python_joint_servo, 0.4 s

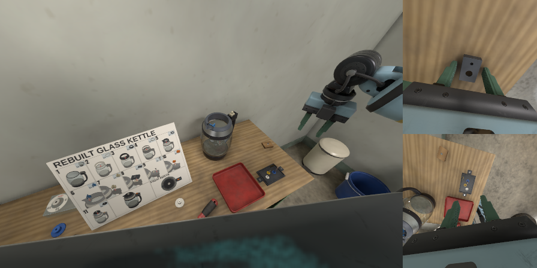R joints 95 74 -77 106 -89 100 -103, 398 -430 301, -1 -1 -100, -71 -71 1, 46. L joints 106 116 -138 73 100 -50 -111, 26 752 15, -2 0 -100, -91 -42 1, 56. Torso joints 514. Base. Camera 96 -9 640, 69 -8 -72, -12 -99 0
right.servo_j([1.653, 1.292, -1.340, 1.854, -1.547, 1.754, -1.793])
right.gripper.move(0.046)
left.servo_j([1.848, 2.023, -2.409, 1.266, 1.741, -0.881, -1.930])
left.gripper.move(0.056)
torso.move(0.514)
base.move(0.000, 0.000, 0.000)

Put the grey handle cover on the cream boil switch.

left.servo_j([1.849, 2.023, -2.411, 1.266, 1.741, -0.878, -1.929])
left.gripper.move(0.016)
